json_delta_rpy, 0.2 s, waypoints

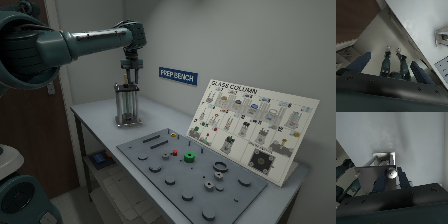R 577 -255 219, 0 0 -100, 73 -69 0, 31. L 393 137 339, 0 0 -100, 0 -100 0, 110. Base. Camera -299 -676 412, 91 22 -36, 25 -97 3

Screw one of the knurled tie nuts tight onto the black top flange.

{"right": {"position": {"x": 0.3, "y": 0.0, "z": -0.3}, "grip": 0.37}, "left": {"position": {"x": 0.2, "y": 0.1, "z": -0.2}}, "base": {"forward": -0.1, "left": 0.0, "turn_left": 0.0}}
